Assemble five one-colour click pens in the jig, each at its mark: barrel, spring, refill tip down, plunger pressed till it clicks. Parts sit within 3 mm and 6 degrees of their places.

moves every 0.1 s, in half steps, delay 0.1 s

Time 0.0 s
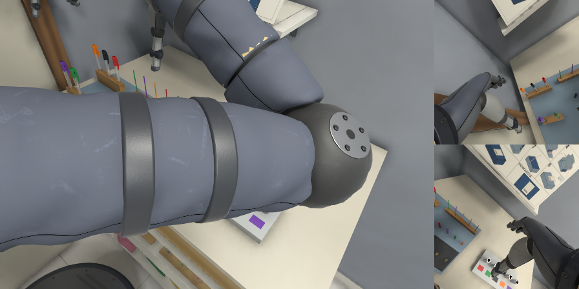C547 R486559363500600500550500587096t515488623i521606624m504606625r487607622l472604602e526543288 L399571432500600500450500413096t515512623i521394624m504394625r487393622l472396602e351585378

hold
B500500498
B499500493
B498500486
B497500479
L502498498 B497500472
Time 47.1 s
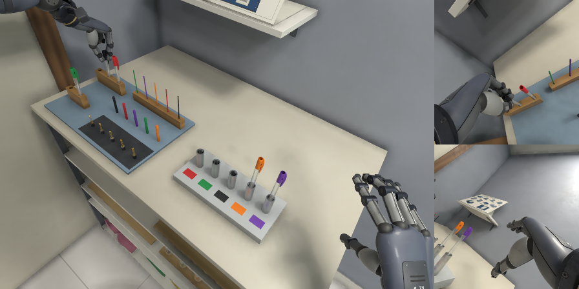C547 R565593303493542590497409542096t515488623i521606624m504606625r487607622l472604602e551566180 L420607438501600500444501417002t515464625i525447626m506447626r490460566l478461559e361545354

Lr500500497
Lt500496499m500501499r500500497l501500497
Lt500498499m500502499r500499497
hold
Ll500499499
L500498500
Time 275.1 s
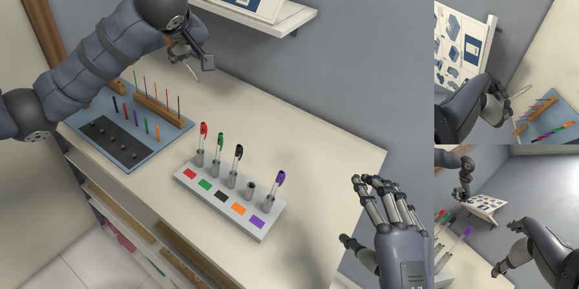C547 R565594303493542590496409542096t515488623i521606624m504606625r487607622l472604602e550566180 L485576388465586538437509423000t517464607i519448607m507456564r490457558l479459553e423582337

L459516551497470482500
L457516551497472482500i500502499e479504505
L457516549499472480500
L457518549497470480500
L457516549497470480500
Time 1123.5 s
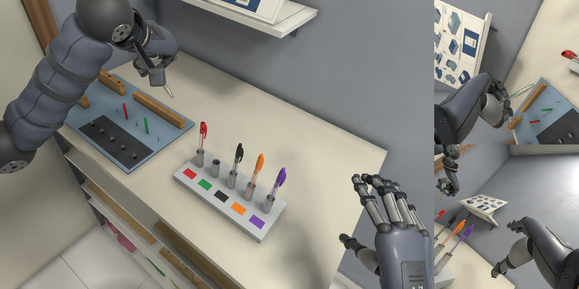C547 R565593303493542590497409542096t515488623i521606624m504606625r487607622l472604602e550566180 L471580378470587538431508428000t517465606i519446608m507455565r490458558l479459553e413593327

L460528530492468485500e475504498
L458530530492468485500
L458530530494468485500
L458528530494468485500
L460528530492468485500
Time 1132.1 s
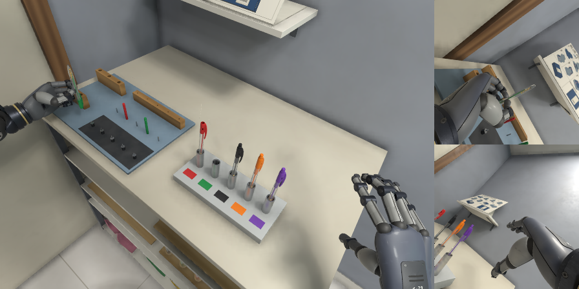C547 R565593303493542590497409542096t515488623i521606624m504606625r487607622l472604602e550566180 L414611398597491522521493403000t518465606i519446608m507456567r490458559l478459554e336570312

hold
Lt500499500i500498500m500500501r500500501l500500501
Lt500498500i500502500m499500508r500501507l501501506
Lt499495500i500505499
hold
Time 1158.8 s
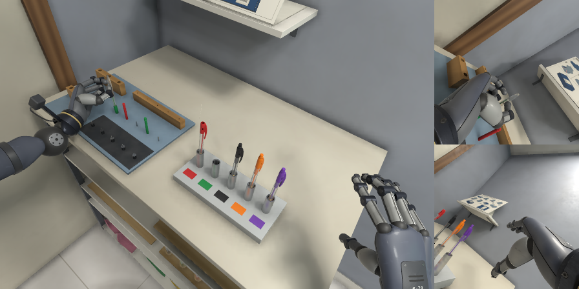C547 R565593303493542590497409542096t515488623i521606624m504606625r487607622l472604602e550566180 L433611407582485555556501417008t517469606i518436608m506457572r490460564l479461557e369601295

Ll500500501
Li500501500r500500501l500500501
L500502500
L502506500496500503500
L502512500492500503500
L502518500490500503500
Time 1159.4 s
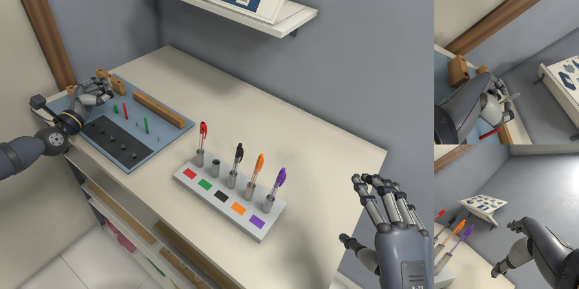C547 R565593303493542590497409542096t515488623i521606624m504606625r487607622l472604602e550566180 L434612407582487556556500417008t517469606i518437608m506456574r490460566l478461559e369601295

L504520499490500503500
L502518502492500503500
L502516502492500503500
L502510500
hold
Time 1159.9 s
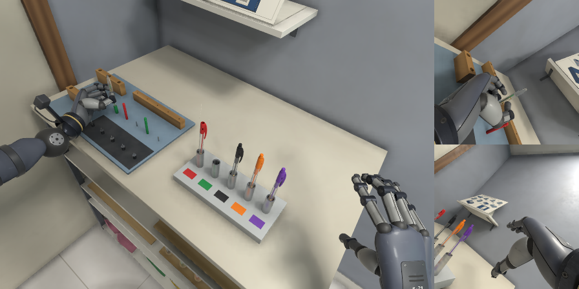C547 R565593303493542590497409542096t515488623i521606624m504606625r487607622l472604602e550566180 L434617407582494556556495417008t517469606i518437608m506456574r490460566l478461559e372602293

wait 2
Lt501495500i501505500
hold
Lt500496500i500505500
Li500505500
Lt500499500i501505500
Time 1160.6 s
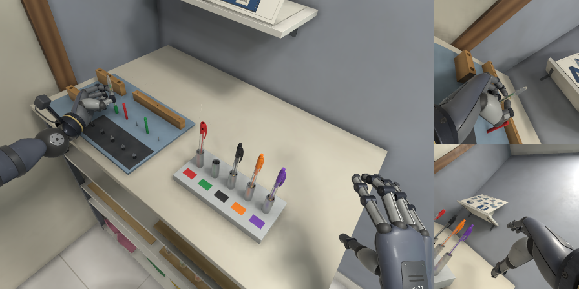C547 R565593303493542590497409542096t515488623i521606624m504606625r487607622l472604602e550566180 L434617407582494556556495417001t518465606i518442608m506456574r490460566l478461559e373602292

Li501503500
Lt500500499i500502498
Lt500498497i500503497m500500497r500500497l501499498
hold
Lt501496499i501504499m500500497r500500497l501499497
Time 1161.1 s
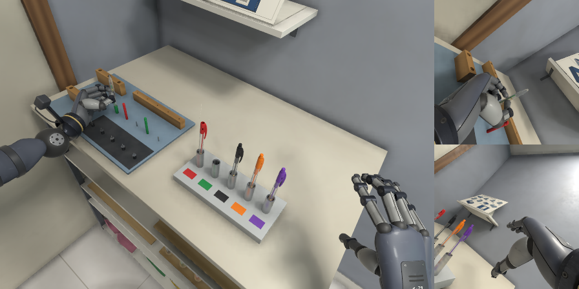C547 R565593303493542590497409542096t515488623i521606624m504606625r487607622l472604602e550566180 L434617407582494556556495417000t518465606i519445607m506456573r490460565l478461559e373602292

Lm500500497r500500497
Lt500496499m500500497r500500497l500500498
Lm500500497r500500497l500500498
Lm500500497r500500497l500500498
L500498500
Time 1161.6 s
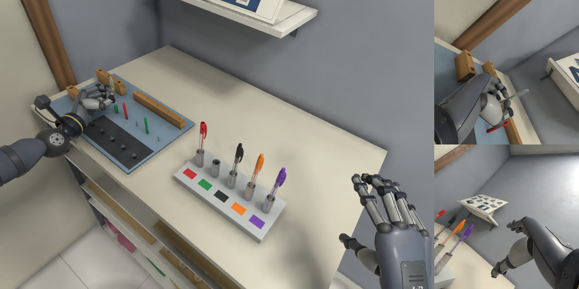C547 R565593303493542590497409542096t515488623i521606624m504606625r487607622l472604602e550566180 L434617407582494556556495417000t518465607i519446608m506456568r490460560l479460555e373602292

L498494500m500500497r500499498l500499498
L498492500
L500492500
L500492500r499498499
L500492500
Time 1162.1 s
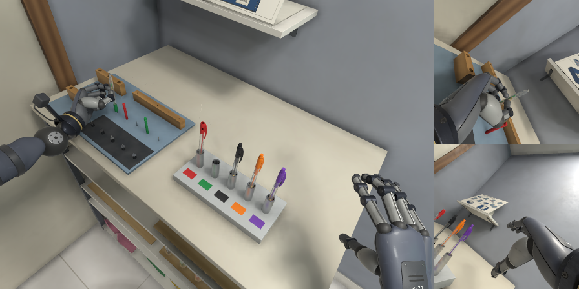C547 R565593303493542590497409542096t515488623i521606624m504606625r487607622l472604602e550566180 L434615407582494556556495417000t517465607i519446608m506456564r490459558l478459552e373603291

L500494500
hold
hold
L494502501499500492500
L490504501498498486500
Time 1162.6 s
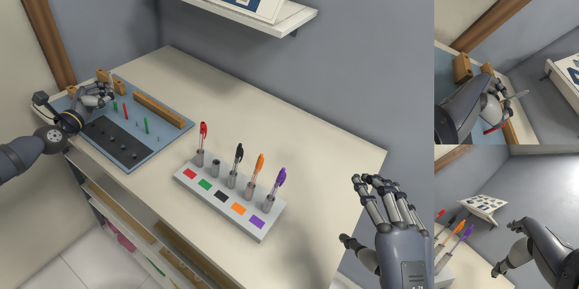C547 R565593303493542590497409542096t515488623i521606624m504606625r487607622l472604602e550566180 L434614407582494556556495417000t517465607i519446608m506456564r490457557l478459552e374603291

L492506501499498490500
L498506500499500496500
L500504498
L499502496
L501500494
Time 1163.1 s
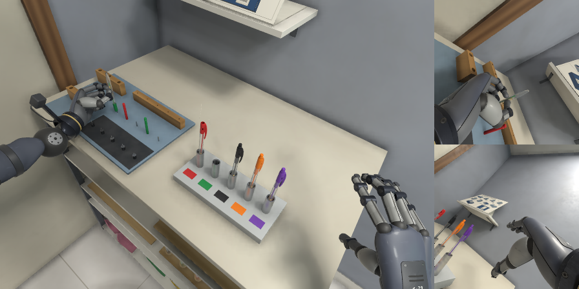C547 R565593303493542590497409542096t515488623i521606624m504606625r487607622l472604602e550566180 L433615407581489557556490418000t517465607i519446608m506456564r490457557l478459552e371602292

L505500493
L506500497
L506498501
L505498505
L503500508
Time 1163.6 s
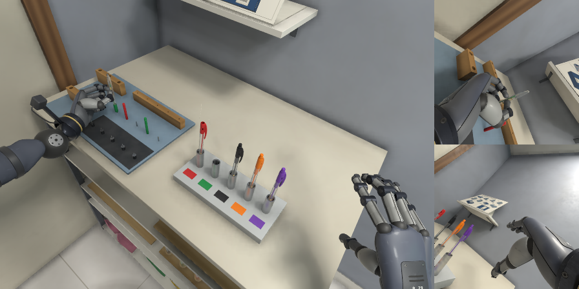C547 R565593303493542590497409542096t515488623i521606624m504606625r487607622l472604602e550566180 L434615406582489557556490418000t517465607i519446608m506456564r490457557l478459552e372602292

L499500508
L495500507
L492500503t501496498
L492498497
L493498493
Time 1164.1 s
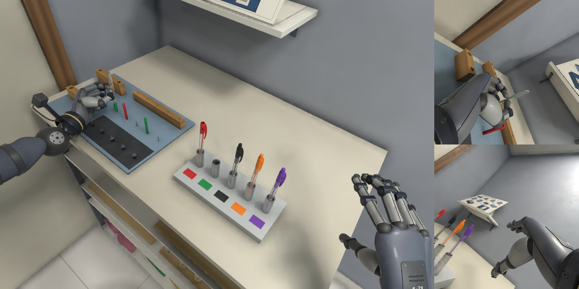C547 R565593303493542590497409542096t515488623i521606624m504606625r487607622l472604602e550566180 L434615408582489557556490418000t517465607i519446608m506456564r490457557l478459552e372602293

L497498492
L503500493
L505500495
L508500497
L508500501
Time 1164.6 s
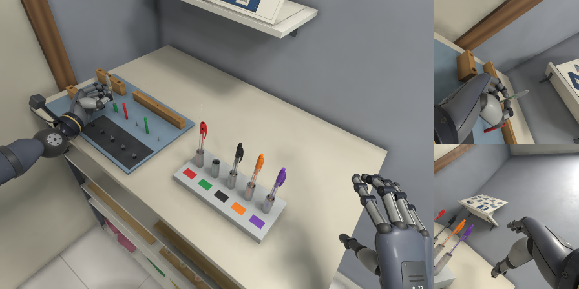C547 R565593303493542590497409542096t515488623i521606624m504606625r487607622l472604602e550566180 L433615406582489557556490418000t517465607i519446608m506456564r490457557l478459552e372602291

L505500505
L501500508
L497498508
L495498507
L492498501
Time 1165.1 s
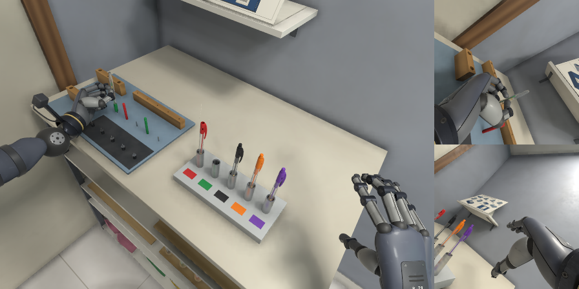C547 R565593303493542590497409542096t515488623i521606624m504606625r487607622l472604602e550566180 L434615408582489557556490418000t518465607i519446608m506456564r490457557l478459552e373602293

L492500497
L495500495
L499498492
L501500492
L505500493
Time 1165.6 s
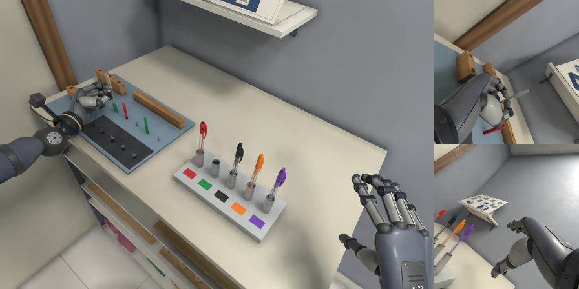C547 R565593303493542590497409542096t515488623i521606624m504606625r487607622l472604602e550566180 L433615407582489557556490418000t518465607i519446608m506456564r490457557l478459552e372602292

L508500499
L508500503
L505500505
L503498506
L497498508
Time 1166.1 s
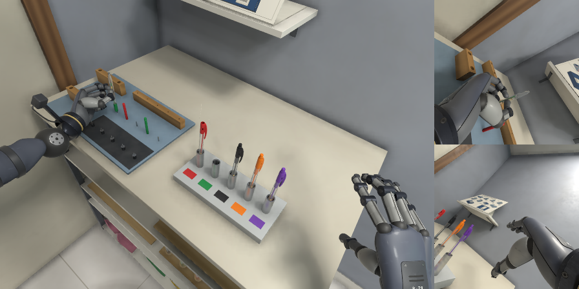C547 R565593303493542590497409542096t515488623i521606624m504606625r487607622l472604602e550566180 L434615407582489557556490418000t518465607i519446608m506456564r490457557l478459552e373603292

L495500507
L492500501
L492500497
L493498495
L497498492
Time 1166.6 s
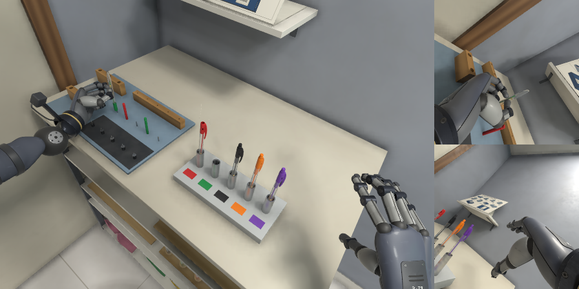C547 R565593303493542590497409542096t515488623i521606624m504606625r487607622l472604602e550566180 L433615408582489557556490418000t518465607i519446608m506456564r490457557l478459552e372602292

L503500492
L507500493
L508500499
L507500503t502496498
L505500505
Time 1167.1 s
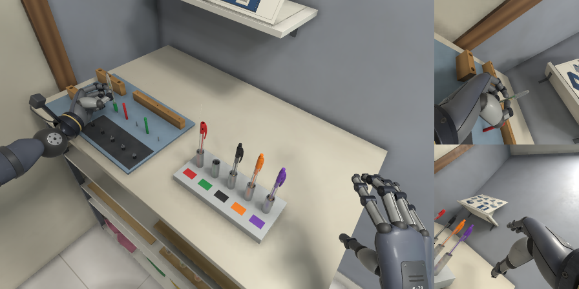C547 R565593303493542590497409542096t515488623i521606624m504606625r487607622l472604602e550566180 L434614406581489557556490418000t518465607i519446608m506456564r490457557l478459552e373603291

L503500506
L499498506
L495498507
L492498503
L492500497
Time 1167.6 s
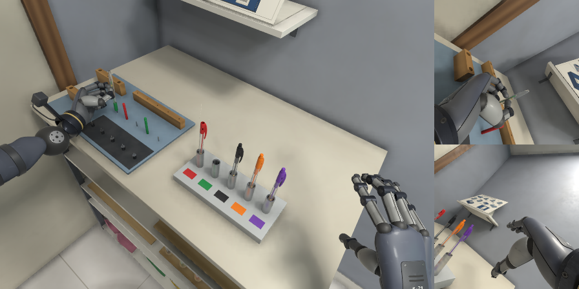C547 R565593303493542590497409542096t515488623i521606624m504606625r487607622l472604602e550566180 L434614408582489557556490418000t519465607i519446608m506456564r490457557l478459552e373603292

L493500493
L497498492
L503500493
L505500495
L508500497
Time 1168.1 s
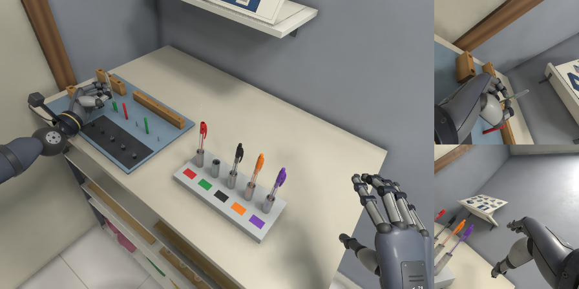C547 R565593303493542590497409542096t515488623i521606624m504606625r487607622l472604602e550566180 L433614406581489557556490418000t519465607i519446608m506456564r490457557l478459552e372603291

L506500501
L505500505
L503500508
L499498508
L495498505
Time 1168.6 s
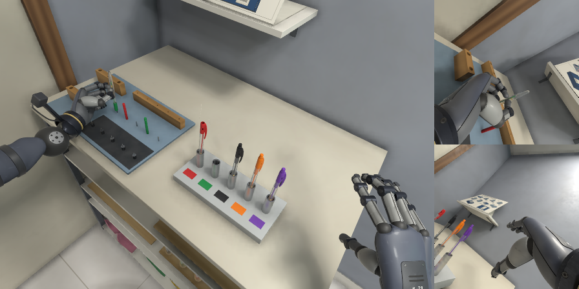C547 R565593303493542590497409542096t515488623i521606624m504606625r487607622l472604602e550566180 L434614407582489557556490418000t519465607i519446608m506456564r490457557l478459552e373603292

L492498501
L492500497
hold
L502500498
hold
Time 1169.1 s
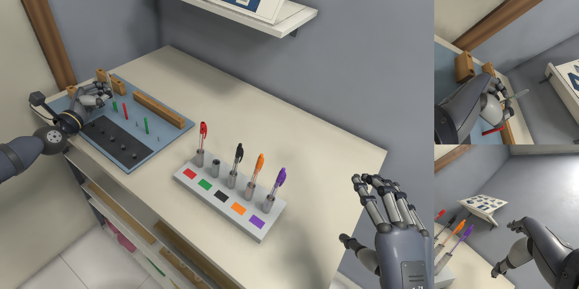C547 R565593303493542590497409542096t515488623i521606624m504606625r487607622l472604602e550566180 L433614407582489557556490418000t519465607i519446608m506456564r490457557l478459552e372602292

hold
hold
L498502500504500497500
L498504498506500497500
L498506500
